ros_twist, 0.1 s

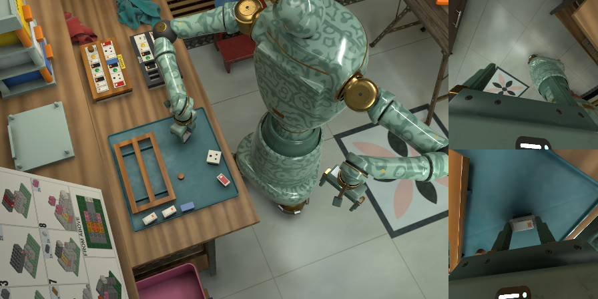R 458 -215 798, 1 -1 -100, -98 -22 -1, 48. L 329 379 987, 0 0 -100, 0 -100 0, 110. Base. Camera 929 444 2214, -34 -32 -89, -70 72 1

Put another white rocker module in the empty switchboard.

right_twist: {linear: {x: 0.001, y: -0.001, z: 0.050}, angular: {x: 0.00, y: 0.00, z: 0.00}}
right_gripper: {position: 0.037}
left_twist: {linear: {x: 0.000, y: 0.000, z: 0.000}, angular: {x: 0.00, y: 0.00, z: 0.00}}
left_gripper: {position: 0.110}
cmd_vel: {linear: {x: 0.000, y: 0.000}, angular: {z: 0.00}}
